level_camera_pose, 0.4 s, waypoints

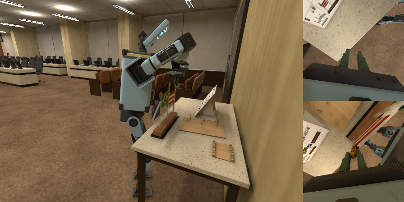R 215 246 1249, 1 100 0, -86 1 -51, 20. L 350 217 1614, 0 100 0, -100 0 -9, 24. Base. Camera 568, 1 31 95, 100 -2 0
R554561562501600500414501449020 L587554654500600500400500491024 B500500500

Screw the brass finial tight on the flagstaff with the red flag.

R554562562501600500414501449035 L588554654501600500400501491024
